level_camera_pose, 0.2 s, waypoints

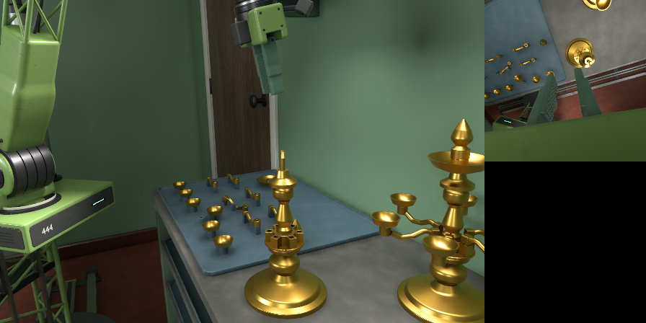R 53 54 664, 18 98 5, 29 -1 -96, 31. Base. Camera 1170, -1 25 97, 100 5 0
R513514416518598505529499404031 B500500500

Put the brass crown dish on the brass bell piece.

R515515428519598507536499407031
